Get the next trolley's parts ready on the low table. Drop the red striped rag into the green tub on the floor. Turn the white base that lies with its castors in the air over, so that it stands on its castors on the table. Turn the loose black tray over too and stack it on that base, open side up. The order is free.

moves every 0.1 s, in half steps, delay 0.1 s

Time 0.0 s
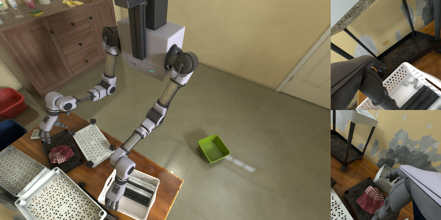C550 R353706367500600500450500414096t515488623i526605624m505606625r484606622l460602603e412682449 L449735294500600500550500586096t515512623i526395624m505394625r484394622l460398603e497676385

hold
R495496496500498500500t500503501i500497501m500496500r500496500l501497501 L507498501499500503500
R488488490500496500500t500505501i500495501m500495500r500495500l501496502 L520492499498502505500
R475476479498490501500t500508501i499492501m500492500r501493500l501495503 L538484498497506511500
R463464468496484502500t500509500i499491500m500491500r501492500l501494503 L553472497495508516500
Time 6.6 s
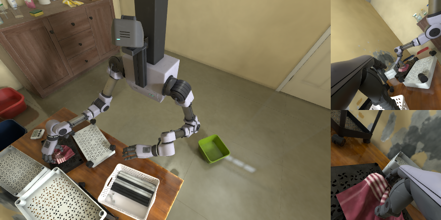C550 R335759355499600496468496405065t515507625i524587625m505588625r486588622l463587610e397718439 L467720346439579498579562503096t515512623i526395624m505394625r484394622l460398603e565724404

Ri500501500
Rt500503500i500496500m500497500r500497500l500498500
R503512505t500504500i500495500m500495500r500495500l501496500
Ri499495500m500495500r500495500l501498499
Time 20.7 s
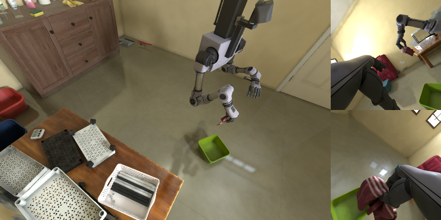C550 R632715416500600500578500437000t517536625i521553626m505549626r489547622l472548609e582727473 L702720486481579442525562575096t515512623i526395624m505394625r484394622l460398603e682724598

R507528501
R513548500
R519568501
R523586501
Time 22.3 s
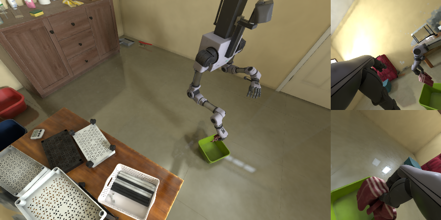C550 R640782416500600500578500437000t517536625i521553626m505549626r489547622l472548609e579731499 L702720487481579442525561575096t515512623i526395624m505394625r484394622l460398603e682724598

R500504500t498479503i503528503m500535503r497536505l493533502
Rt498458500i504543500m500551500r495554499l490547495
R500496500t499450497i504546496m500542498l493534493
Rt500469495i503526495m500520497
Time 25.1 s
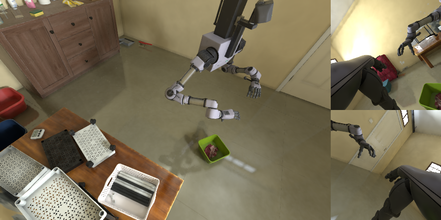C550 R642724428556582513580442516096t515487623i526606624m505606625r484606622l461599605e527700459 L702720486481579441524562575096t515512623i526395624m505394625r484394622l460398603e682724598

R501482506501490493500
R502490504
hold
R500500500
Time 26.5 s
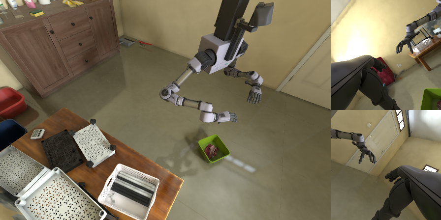C550 R629720417561579511578439513096t515487623i526606624m505606625r484606622l461599605e515696452 L694720467475579444532561572096t515512623i526395624m505394625r484394622l460398603e684724580

B527464446
B529460442
B532457437
B534454433
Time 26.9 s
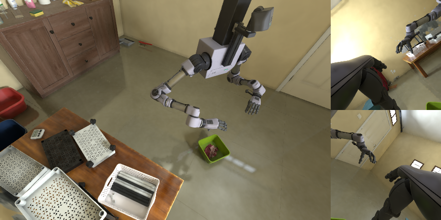C550 R604720398562579501579438501096t515487623i526606624m505606625r484606622l461600604e497696451 L676720437467579448543561566096t515512623i526395624m505394625r484394622l460398603e685724550

B536450427
B536448424
B538446422
B539444419
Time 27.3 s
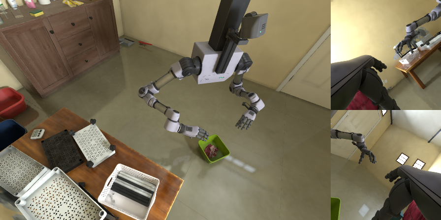C550 R567720378560579488577438484096t515487623i526606624m505606625r484606622l461600604e474696454 L646720402457579457556561556096t515512623i526395624m505394625r484394622l460398603e678724511

R499502503500498500500 B541442416
B541442416
B541442416
B541441414
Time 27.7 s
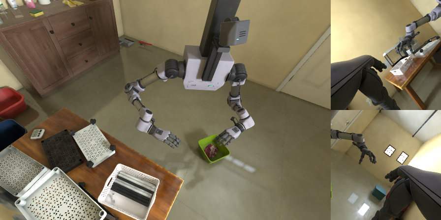C550 R519720367556579474571438466096t515487623i526606624m505606625r484606622l461600604e448696463 L601720371447579469568561540096t515512623i526395624m505394625r484394622l460398603e660724468

B540442416
B541442416
B540443417
R499500503 B539445420
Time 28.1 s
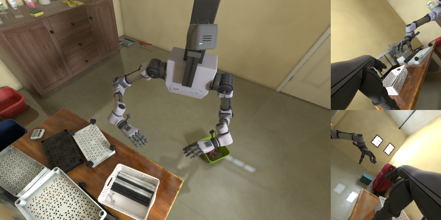C550 R469720369547579460560438449096t515487623i526606624m505606625r484606622l461600604e424696479 L549720351441579483576561522096t515512623i526395624m505394625r484394622l460398603e630724430

B538447423
B537449425
B535451429
B533454433
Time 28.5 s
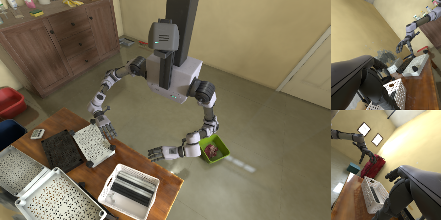C550 R423720381536579450546438436096t515487623i526606624m505606625r484606622l461600604e406696499 L497720345439579498579561503096t515512623i526395624m505394625r484394622l460398603e595724403

B531457436
B529460440
B527464447
B524468452
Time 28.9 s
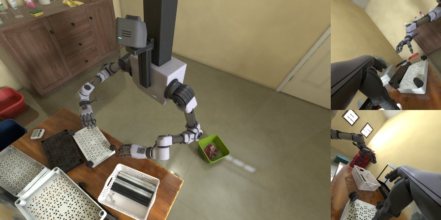C550 R390720399526579444533438429096t515487623i526606624m505606625r484606622l461601604e396696518 L456720349439579509578562488096t515512623i526395624m505394625r484394622l460398603e563724387

B522472457
B518477465
B515480471
B512484477
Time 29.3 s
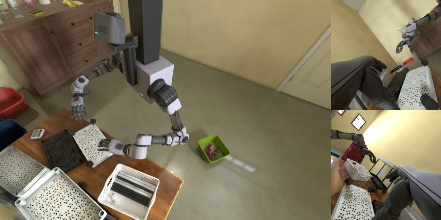C550 R370720415519579441524438425096t515487623i526606624m505606625r484606622l461601604e391696532 L428720357441579517576562478096t515512623i526395624m505394625r484394622l460398603e540724381

B509489484
B505494491
hold
hold
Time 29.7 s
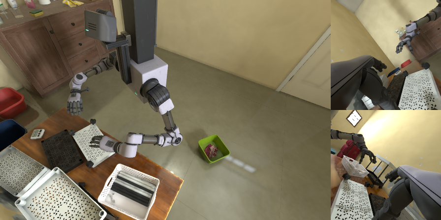C550 R362720422516579441520438424096t515487623i526606624m505606625r484606622l461601604e389696537 L417720361442579520574562474096t515512623i526395624m505394625r484394622l460398603e530724379

hold
R500500500
hold
hold
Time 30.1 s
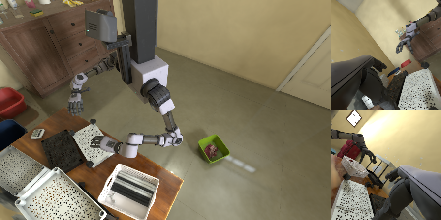C550 R363720421516579440520438424096t515487623i526606624m505606625r484606622l461601604e390696537 L419720360442579520575561474096t515512623i526395624m505394625r484394622l460398603e531724379

hold
hold
R501512497 L500512500
R497526495 L494526501
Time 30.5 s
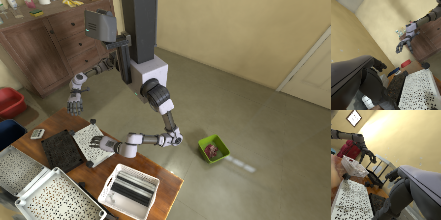C550 R363720421516579441520438424096t515487623i526606624m505606625r484606622l461601604e389696537 L418720361442579520574561474096t515512623i526395624m505394625r484394622l460398603e531724379

R495544491 L487546500
R495564487 L484564499
R496576484 L483576498
R497582481 L483582498
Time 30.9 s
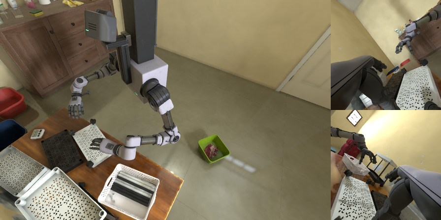C550 R362729420516579440520438424096t515487623i526606624m505606625r484606622l461601604e396707530 L416729361442579520574562474096t515512623i526395624m505394625r484394622l460398603e527726385

R498580483 L484580499
R498574488 L485574501
R501566493 L488566504
R503560494 L492560506
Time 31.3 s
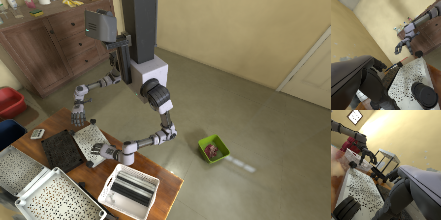C550 R361746416516579440520438424096t515487623i526606624m505606625r484606622l461601604e404718518 L412746361442579520574562474096t515512623i526395624m505394625r484394622l460398603e521728391

R508550494 L493550508
R511540490 L492540511
R511526487 L489526513
R512512485 L485514515
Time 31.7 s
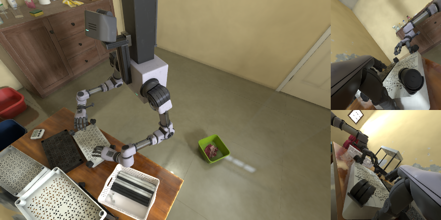C550 R363757414516579440520438424096t515487623i526606624m505606625r484606622l461601604e408722512 L410757362442579520574562474096t515512623i526395624m505394625r484394622l460398603e518729395

R511506487 L487506514
R511502490 L490500512
R508496494499500503500 L496494509498500501500
R507488496496500505500 L498490505497500504500
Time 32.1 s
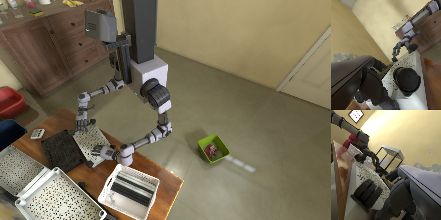C550 R365759411516579441520438424096t514486622i526606624m505606625r484606622l461601604e411724509 L408759365442579520574561474096t514514622i526395624m505394625r484394622l460398603e514730399

R507476501492500506500t501503501 L503476505493500508500t502496501
R508464503488500511500t502505502 L507464505489500513500t502495502
R512452505484500517500t502506502 L510452506484500517500t502494502
R514444506481500519500t503507503 L511442508482500521500t502494502
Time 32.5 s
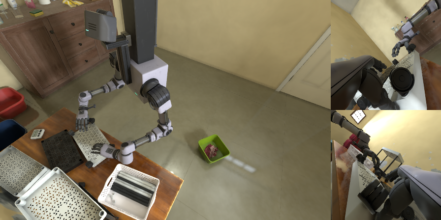C550 R366754411511577437524436427096t514484621i526606624m505606625r484606622l461601604e412723512 L408754366438577516571564470096t514516622i526395624m505394625r484394622l460398603e516729400

R515438503477500521500t503507503 L513438507481500524500t502493502
R514438501477500521500t503508503 L514438504481500524500t503493503
R515438499476500524500 L513436500480500526500t503492503
R514436497475500525500t503509503 L515436499478500527500t503491503
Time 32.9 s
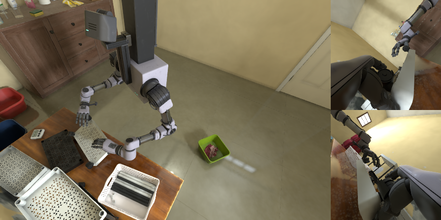C550 R369741412500568426534431436096t514485622i526606624m505606625r484606622l461601604e412718522 L411742367427568505561569460096t514516622i526395624m505394625r484394622l460398603e523727401

R516436496473500526500 L516436496476500528500t503491503
R516436496473500526500t503509503 L516436496475500529500t503491503
R518444495473500526500 L514442497476500528500t503491503
R517450493474500527500t502509503 L514448497476500528500
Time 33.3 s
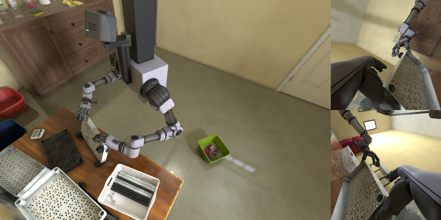C550 R371727412488552416548429449096t515486623i526606624m505606625r484606622l461601604e409713530 L414728365415552495547571448096t515514623i526395624m505394625r484394622l460398603e534724395

R515458494474500527500 L514458497476502531500
R517464493473498526500 L514466497476502531500
R517472493475498522500t502509503 L512472496478500527500t502491503
R514476493477500521500 L509476500481500524500
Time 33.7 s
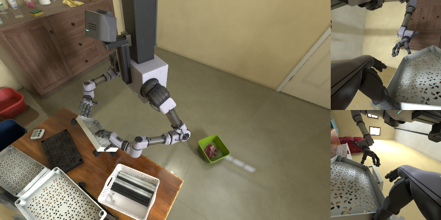C550 R374718411479533408562432462096t515487623i526606624m505606625r484606622l461601604e407709533 L417718364406532487532568435096t515513623i526395624m505394625r484394622l460398603e545718383

R512482493483500516500t502510503 L504482503486500516500t502490503
R511488492488498511500 L498488505492502511500
R510492488496498502500 L494492506500502504500
R508496485503498494500t504512504 L492494502505502497500t504488504
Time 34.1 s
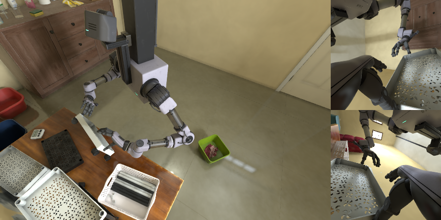C550 R377714410476519405571436469096t514485622i526606624m505606625r484606622l461601604e409711532 L419714364403519484525564427096t514515622i526395624m505394625r484394622l460398603e548714376

R508494480510498485500t505514504 L493494495512502489500t504486505
R505492475516498478500t506516505 L493492488518502483500t505483505
R501490472518498475500t506518506 L493490483523502479500t506482506
R501490472520498474500t507520506 L492490481526502477500t507480506
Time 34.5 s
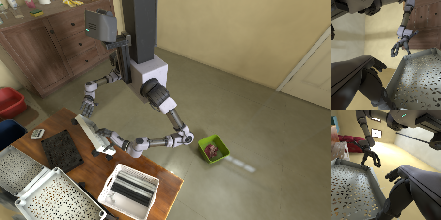C550 R378713407478529407565433464096t513481620i526606624m505606625r484606622l461601604e412714529 L418713363405528485530566432096t513518620i526395624m505394625r484394622l460398603e547714376

R500490470521498471500t507522507 L492490481528500476500t507479506
R500490470523500470500t507523507 L492490480527500474500t507477507
R500492470524500469500t508524507 L492490480527500474500t508476507
R499492469524500469500t508525507 L492490477530500475500t508475507
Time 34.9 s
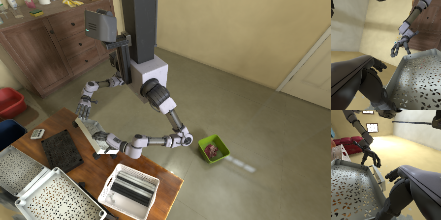C550 R377712402485548413553430452096t513482621i526606624m505606625r484606622l461601604e417722518 L418713358413548492544570444096t513518621i526395624m505394625r484394622l460398603e545715373

R498494467522500468500t509525507 L492492477528500476500t509474507
R498498467522502468500t509526507 L491496478528500476500t509474507
R501502468522502468500t509527506 L490500481528500476500t509474506
R502504470522500468500t510528506 L491504482528498476500t510474506
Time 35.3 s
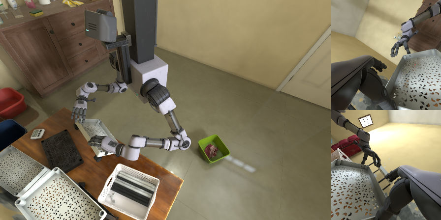C550 R377712397496565425538431438096t513483621i526606624m505606625r484606622l461601604e419728501 L417712352424565502558569457096t513516621i526395624m505394625r484394622l460398603e541715366

R502506470520500469500 L492506481530498475500t510473506
R501506468522500468500 L491506482531500477500
R502508465522500468500t511527506 L490506481531500477500t511472506
R502508465520502469500t511528506 L490506481529498478500t511472506
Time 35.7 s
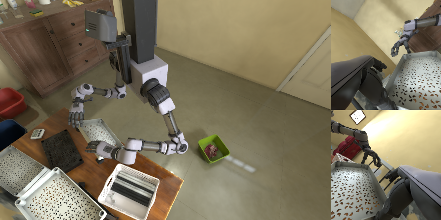C550 R376714393510578438525438426096t513485622i526606624m505606625r484606622l461601604e418730484 L417715348439578515572562469096t513516622i526395624m505394625r484394622l460398603e536715359

R501508468518502470500 L489506483527498479500t511471506
R503506471517502473500t512529506 L492506489526498480500t512470506
R504504478512502480500t512529506 L491504496520498487500
R505504484508502485500t512530506 L492502497514496493500t512469506
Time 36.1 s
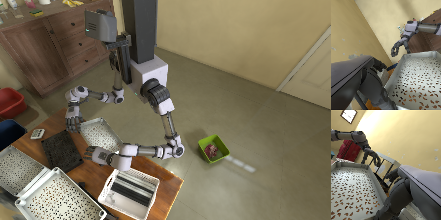C550 R376716388525584451514447416096t513485622i526606624m505606625r484606622l461601604e416729471 L417717343454584529582552479096t513515622i526395624m505394625r484394622l460398603e529715353

R507502487 L493500504510496497500t513469506
Rt512531505 Lt513469506
Rt513531505 Lt513468506
hold
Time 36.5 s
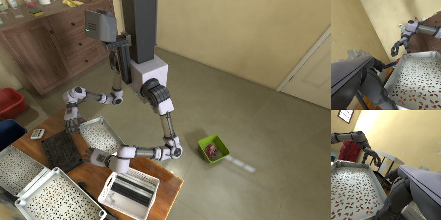C550 R376717387529585456512451414096t514486622i526606624m505606625r484606622l461601604e415728467 L417717342458585532585549481096t513515622i526395624m505394625r484394622l460398603e527715352

Rt513531505 Lt514467506
Rt513532505
Lt514468505
Rt514531505
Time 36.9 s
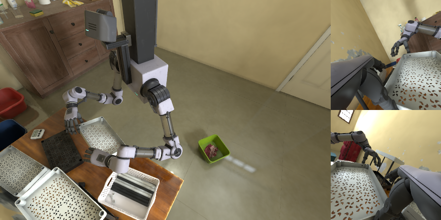C550 R376717387529585456512451414096t514486622i526606624m505606625r484606622l461601604e415728467 L417717342459585532585549481096t514514622i526395624m505394625r484394622l460398603e527715352

hold
hold
Rt513530505
Lt514468505
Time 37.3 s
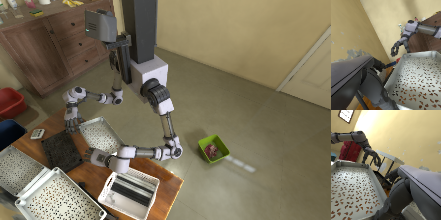C550 R376717387529585456513451414096t515486622i526606624m505606625r484606622l461601604e415728467 L417717342459585532585549481096t515514622i526395624m505394625r484394622l460398603e527715352

Rt513529505
Rt513528506
hold
Rt512529506 Lt512469505
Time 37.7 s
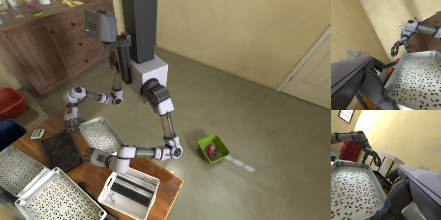C550 R376717387529585456513451414096t515484622i526606624m505606625r484606622l461601604e415728467 L417717342459585532585549481096t516514622i526395624m505394625r484394622l460398603e527715352

hold
Rt511531507 Lt511470505
hold
Rt511532506
